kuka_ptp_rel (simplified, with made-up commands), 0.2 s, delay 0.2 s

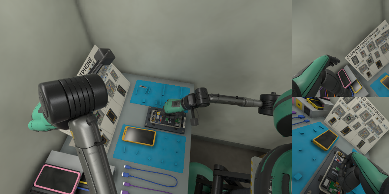R joints -12 37 -2 129 27 -70 16, 397 -246 884, 1 1 -100, 99 15 1, 0, tips 18 41 103, 19 54 104, 7 43 71, -10 40 63, -21 39 57. L joints 90 9 -46 70 39 -103 39, 604 39 1253, 0 0 -100, -100 0 0, 96, tips 15 12 123, 21 -106 124, 4 -106 125, -13 -107 122, -28 -104 102. Torso joints 322. Base. Camera 376 127 1617, 20 -51 -84, -94 -35 -1

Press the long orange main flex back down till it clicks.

R: PTP_REL {A1 -1.95, A2 0.45, A3 2.04, A4 0.58, A5 1.20, A6 0.63, A7 -0.73}
R: GRIP(6.1)
R: SET_thumb({thumb_x 0.0, thumb_y -1.9, thumb_z 0.5})
R: SET_index({index_x -0.5, index_y 1.5, index_z 0.5})
L: PTP_REL {A1 -0.07, A2 0.15, A3 0.07, A4 0.19, A5 0.05, A6 -0.04, A7 0.00}
